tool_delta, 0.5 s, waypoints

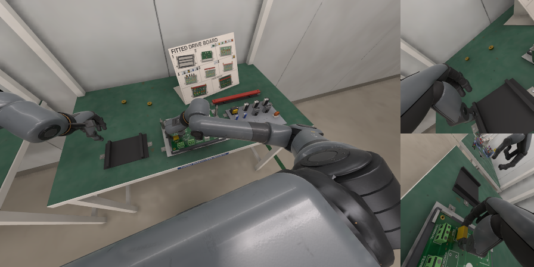R -119 541 347, -6 98 19, -100 -5 -8, 10, tips 16 28 123, 25 64 125, 6 45 63, -14 43 57. L -387 429 291, 0 100 0, 31 0 -95, 35, tips 17 -21 124, 26 -72 125, 6 -72 125, -13 -40 66. Base. Head -21 56. Camera 578, 0 83 56, 100 0 0

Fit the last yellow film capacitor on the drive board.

R501500504500500500490t505522493i498479492m500499501r500499501 L501500500t500499500i500501500m500501500r500500499 B500500500 E500500
